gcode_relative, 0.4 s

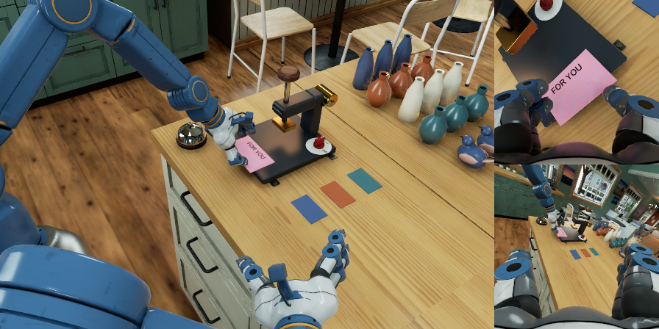R 401 -247 263, 56 82 -14, 81 -50 32, 115, tips 0 -72 116, 15 70 117, -15 70 117. L 600 195 66, 56 -17 -81, -59 -77 -25, 67, tips 0 45 115, 15 -44 116, -15 -44 116. Camera 132 -525 804, 41 61 -68, 84 -54 2

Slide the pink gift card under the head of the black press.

T2 G91 G1 X-5.4 Y2.0 Z-6.8 A-11.4 B-9.1 C19.8 S67.5
